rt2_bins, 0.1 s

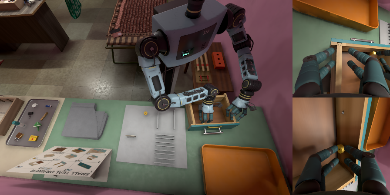R 403 1 87, 49 -22 -85, 77 -34 53, 13, tips 18 -15 131, 19 15 131, -19 15 131, -19 -15 131. L 469 163 115, 41 -43 -81, -38 -88 28, 32, tips 19 24 131, 19 -24 131, -19 -24 131, -19 24 131. Base. Camera 509 -421 947, -45 16 -88, 43 90 -6

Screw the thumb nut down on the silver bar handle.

0 128 128 128 128 128 128 224 128 128 128 128 128 128 128 128 128 128 128 128 128 128 125 128 128 128 182 128 128 128 128 128 128 128 128 128 128 128 128 128 128 128
